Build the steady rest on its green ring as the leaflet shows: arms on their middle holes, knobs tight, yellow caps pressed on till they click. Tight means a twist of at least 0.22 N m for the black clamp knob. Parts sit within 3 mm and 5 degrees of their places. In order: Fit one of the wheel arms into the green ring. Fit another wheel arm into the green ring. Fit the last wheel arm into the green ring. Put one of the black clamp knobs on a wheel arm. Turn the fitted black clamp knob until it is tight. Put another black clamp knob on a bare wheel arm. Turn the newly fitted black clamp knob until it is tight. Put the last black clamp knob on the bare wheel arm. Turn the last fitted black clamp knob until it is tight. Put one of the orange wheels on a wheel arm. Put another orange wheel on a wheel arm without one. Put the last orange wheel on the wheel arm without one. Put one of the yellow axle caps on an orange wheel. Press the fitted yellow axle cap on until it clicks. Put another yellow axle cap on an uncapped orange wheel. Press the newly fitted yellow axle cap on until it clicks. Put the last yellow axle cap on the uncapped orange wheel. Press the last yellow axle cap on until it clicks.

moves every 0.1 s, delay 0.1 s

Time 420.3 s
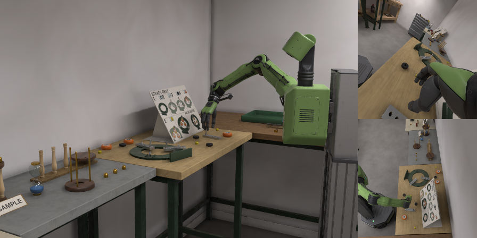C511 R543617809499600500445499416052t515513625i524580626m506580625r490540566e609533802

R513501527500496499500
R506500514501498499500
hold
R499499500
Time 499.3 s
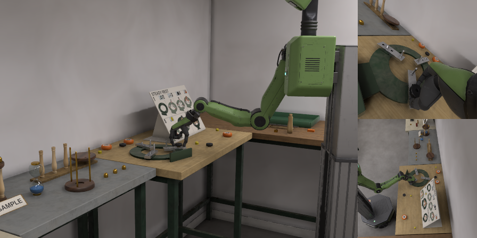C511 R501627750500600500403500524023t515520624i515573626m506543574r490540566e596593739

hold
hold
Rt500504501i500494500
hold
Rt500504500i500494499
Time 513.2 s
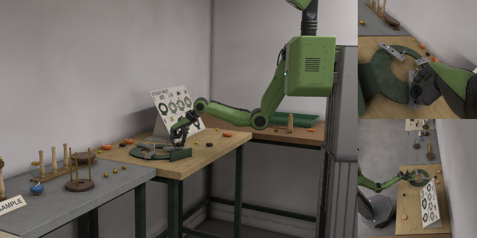C511 R500627749500600500403500524008t500530624i527562626m507544569r490542562e596593739

Ri493488495
Rt518514497i495486496
Rt512498501i493502500
R501500504t512495501i496504500
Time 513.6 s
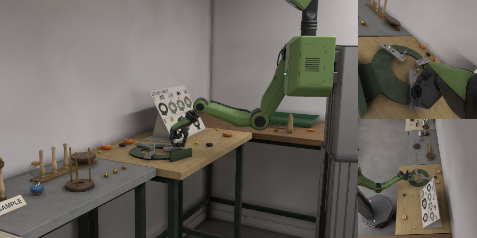C511 R500627749500600500403500524014t503526623i519566625m507544569r490542562e596593738

Rt508495501i497505500
Rt499497500i502504500
Rt490500500i509501500
Rt484505500i516496500
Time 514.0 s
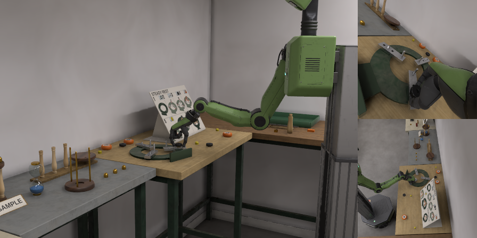C511 R500627750500600500403500524022t514521625i516570625m507544569r490542562e596593739

Rt483508500i516492500
Rt489509500i509491500
Rt500512499i499489498
Rt510515499i493486496
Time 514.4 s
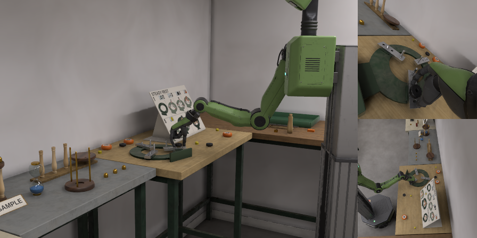C511 R500627750500600500403500524013t496526625i533564626m507544569r490542562e596593739

Rt512515498i491484495
Rt513508500i492488497
Rt513507499i492488496
Rt514508499i492489496
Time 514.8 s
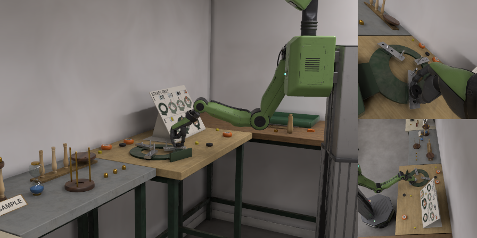C511 R500627750500600500403500524005t499533624i531561625m507544569r490542562e596593739

Rt515508498i492489495
Rt517509498i491489495
Rt518511497i491489495
Rt519512497
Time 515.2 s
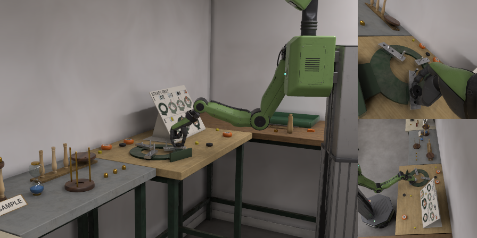C511 R500627749500600500403500524009t499530623i526563625m507544569r490542562e596593738

Rt518514497i494487496
R501500504t516515497
Rt511511498i498490497
Rt509501500i498499499
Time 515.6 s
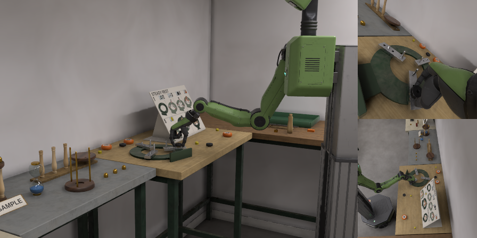C511 R500627749500600500403500524015t506525624i517567626m507544569r490542562e596593738

Rt508494501i498505500
hold
Rt504496500
hold
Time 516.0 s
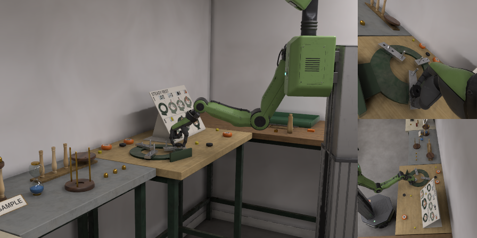C511 R500627750500600500403500524021t514521625i515570625m507544569r490542562e596593739

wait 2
Rt500501500i500501500m500500502r500499501
Ri500502500m500499504r500498504
hold
Rt500498500i500505500m499499503
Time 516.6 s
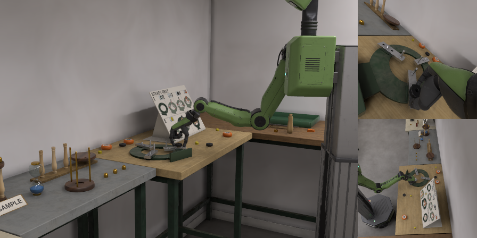C511 R501627750500600500403500524023t515520624i515571625m507544571r490541563e596593739

Rt500498500i500505500
R499501500i500505500
Ri500504500
R500502500
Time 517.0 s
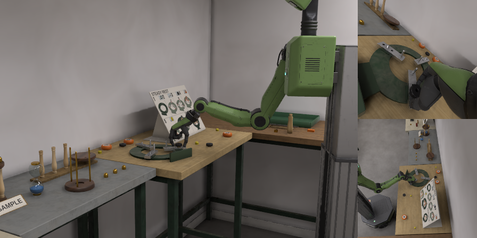C511 R501627750500600500403500524025t515519624i515575625m506543574r490540566e596593739

hold
R500500500
Ri499501500
hold
Ri499500500
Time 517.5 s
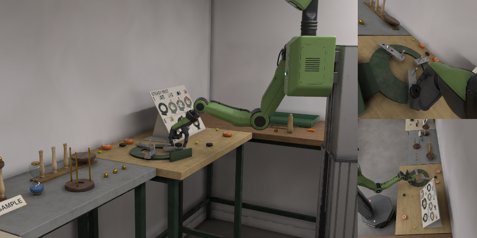C511 R500627750500600500403500524027t515518624i515577625m506543574r490540566e596593739

Ri500499501
hold
Rt500501500
Rt500505500i500493500
hold
Ri500492499
Rt500504500i500492499
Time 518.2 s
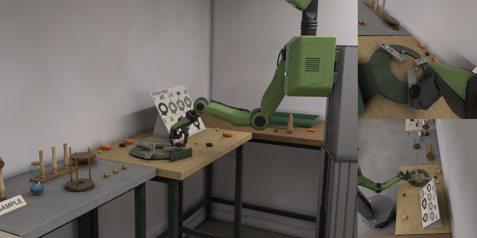C511 R500627750500600500403500524022t515522624i515574626m506543574r490540566e596593739

Rt500499500i500493500
hold
Rt500504499i501496499
R501502500t501510498i502491497m500501498r500501498
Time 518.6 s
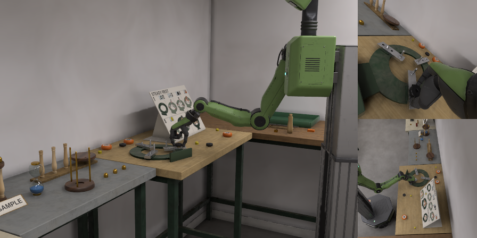C511 R500627750500600500403500524019t515522624i515569626m506543574r490540566e596593739

Rt501515497i502486496m501500497r500500497
Rt501514497
R500502499t501514497m500500497r500500497
Ri502486496m500500497r500500497
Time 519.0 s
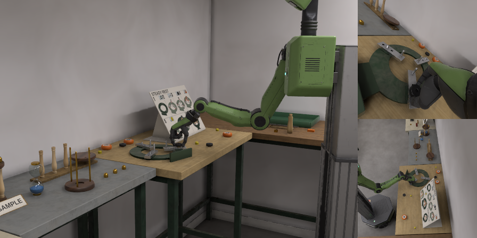C511 R500627750500600500403500524016t515524624i515568625m507543571r490540563e596593739

Rm500500497
Rm500500497r500501497
hold
Rm500500497r500501497
hold
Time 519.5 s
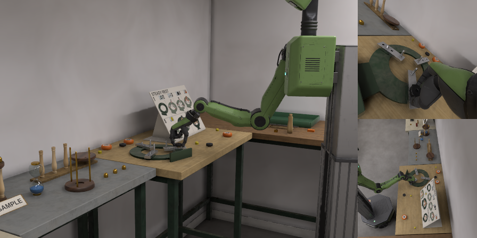C511 R500627750500600500403500524016t515524624i515568625m506543567r490541559e596593739

hold
Rm500501498r500501498
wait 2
R500500500i502489497m500501499r500501500
Rt501506500i501496501m500498506
Rt501493502i502511503m499501530r500500502
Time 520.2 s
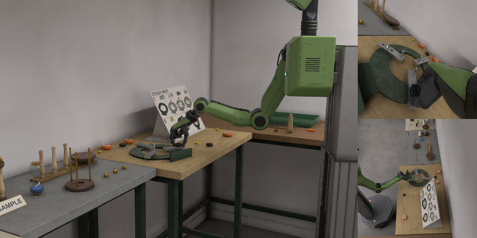C511 R501627750500600500403500525017t515525624i515568625m507545563r490543556e596593739

Rt500474501i505525502m498524554r500499505
Rt499468499i507534498m499558554r500500506
Rt500472498i506528497m501555533r500497507
Rt500484497i504516497m501542513r500498506
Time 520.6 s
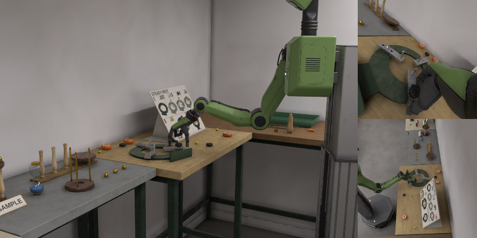C511 R500625750499600500403499524067t515499625i521596627m505566617r490543561e596593739

R498504500m501522500
Rm500511499
Rt500505501i500497501m500498500
Rt500514501i500489500m500487500
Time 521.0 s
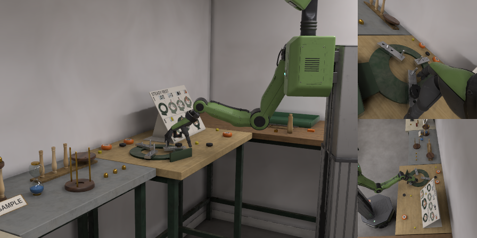C511 R500627750500600500403500524096t515488623i523604625m506605625r490540566e596593739

Rt500515501i500489500m500488500
Rt500512500i501491499m500488500
Rt500511500i501490500m500488500
Rt500513500i500487500m500488500
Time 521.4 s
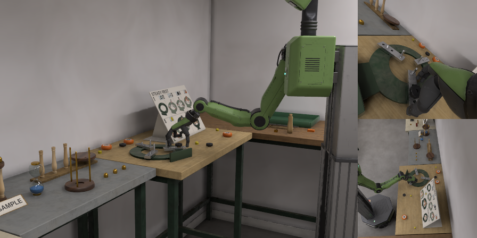C511 R500627750500600500403500524071t515504624i524592625m506590625r490540566e596593739

Rt500511500i500488500m500489500
Rt500504500i500495500m500495500
Rt500502500i500496500m500496500
Ri500499500m500499500
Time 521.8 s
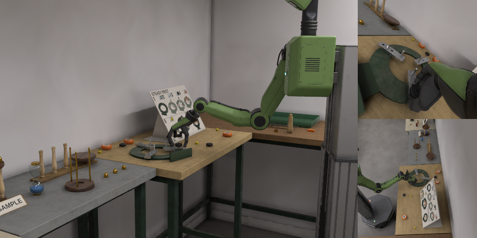C511 R500627750500600500403500524048t515515625i524579625m506578625r490540566e596593739

Rt501510499i499494500m500495499r500500498
Rt501521496i499489498m500490497r500500497
Rt502522495i499487498m500489497
Rt499494501i501503500m500503501r500500502
Rt499490501
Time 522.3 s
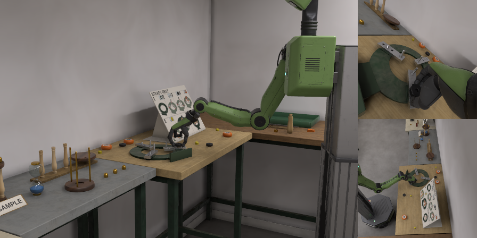C511 R501627750500600500403500524029t516525623i523570624m506569623r490540563e596593739

Rt499488501i501508501m501509502
Rt500494501i500503501m500503501
Rt500499500
R501500499502498500500t500502500m500499500
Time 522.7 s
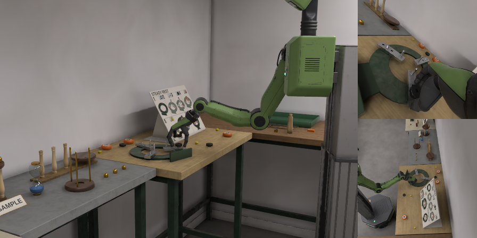C511 R500627750500600500403500524047t515515624i524577625m506577625r490540566e596593739

R500500499504494499500i500499500
R500500498505491499500
R500500498507490498500i500499499
R501499498506490498500
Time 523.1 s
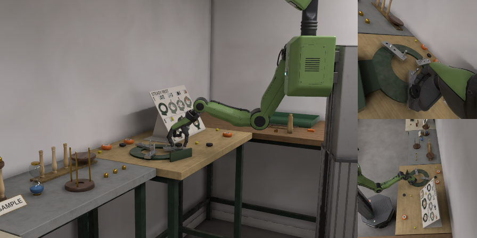C511 R500627750501600505401500517045t515517624i524577626m506576625r490540566e596593738

R500499498505492499500
R500499499503495500500
hold
hold
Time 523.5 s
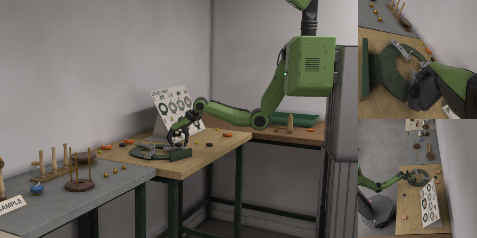C511 R501626750501599513400501505044t515517624i524576625m506576625r490540566e595593738

Rt500503500i500498500m500497500
Rt500505500i500496500m500495500
Rm500495500
Rt500505500i500496500m500495500
Rt500504500i500496500m500495500
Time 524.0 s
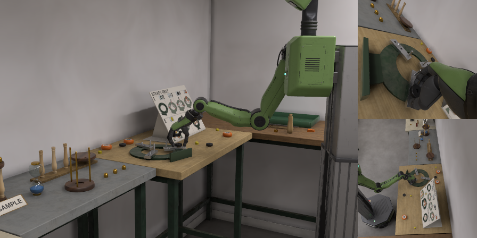C511 R501626750501599513400501505037t515520624i524573625m506572625r490540566e595593738

Rt500504500m500495500
Rt500504500i500496501m500498500
Rt500500499m500500499
Ri500495500
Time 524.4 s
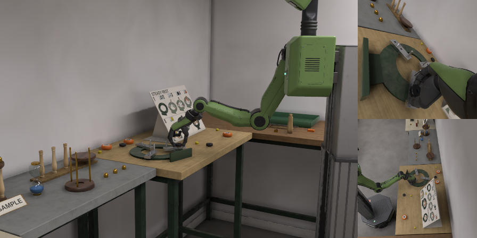C511 R501626750501599513400500505030t515524625i524569625m506569626r490540566e595593737

Rt501511497i499496498m500493498r500500499
R500501500t502524493i498490496m499487496r500500497
Rt502527493i498489497m499487496
Rt502525493i499489497r500500497
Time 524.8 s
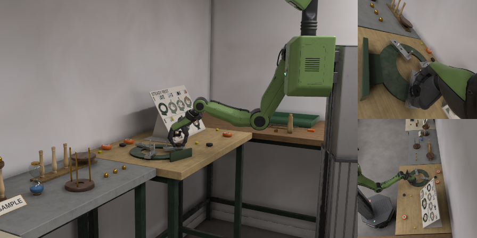C511 R500626750501599513400501505027t515525624i524568625m506567625r490540565e595593737

R500500500m500488496r500500497
Rt503525492i498488496m500487495
Rt503526491r500500497
Ri498488496r500501497
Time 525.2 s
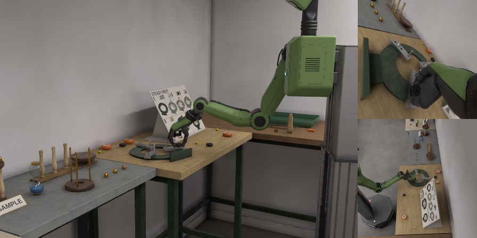C511 R501626750501599513400501505026t515526624i524567625m505567625r490540561e595593737

Rt503528491i498487497m500486495
R500500501498503500500t503528490i499487496r500501497
R500500501495507501500t503529490i498486496
R500500501494510502500t503530489i498485496m500484494r500501498
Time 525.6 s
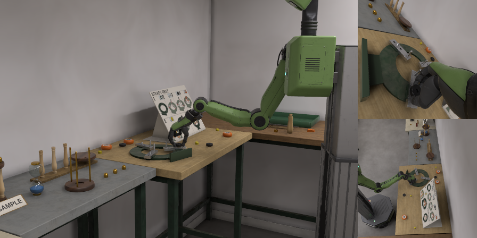C511 R501626749501599511400501508026t514526624i524567625m505567625r490542558e595593738

R500500502493511502500t505533487i497484495m500483493
R500500502492512501500r500501499
R500500503492512501500
R500500503493512500500t508533487
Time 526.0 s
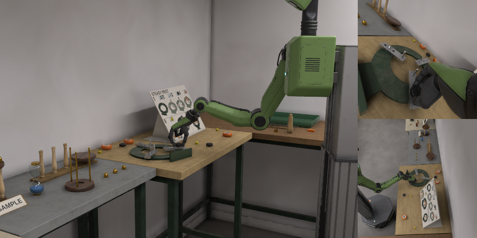C511 R501626749500600499403500525025t511527624i523567625m506568625r490543556e596593738

R500500503493512500500
R500500503493511500500t510534487
R501500502495509500500
R501501502497505500500
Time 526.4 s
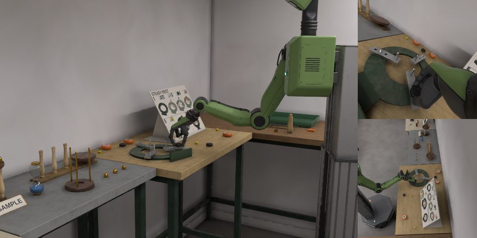C511 R500626749499599489408503539025t510526624i523566625m506567625r490543556e596593739

Rt512534486
hold
hold
hold
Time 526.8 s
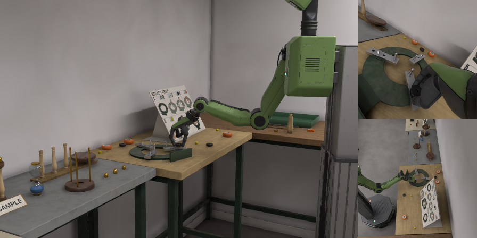C511 R501626750498599488409503541025t511527624i524566625m506567625r490543556e596593740

R500500501t512534486
hold
hold
Rt508522493i498490497m499489496
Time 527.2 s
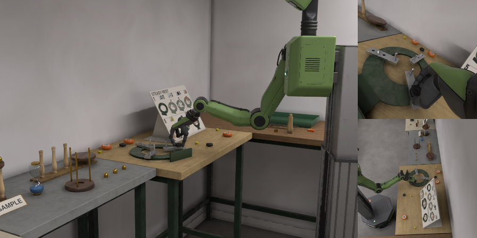C511 R501626750498599488409504541025t511526624i524566625m506567625r490543556e596593740

Rt501504500i500498500m500498500
Rt500499500i500501500m500501500
Rt500498500i500503500m500502500
Rt501497500i500504500m500503500
Rt501493500i500506500m500506500r500499502
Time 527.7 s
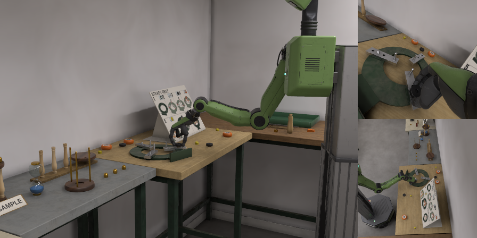C511 R501626750498599488409504542030t511524624i524568625m506569625r490543556e596593740

Rt503491500i500508500m500508500r500499505
R500500500t503495500i500505500m500505500r500499505
Rr500499506
Rr500499505
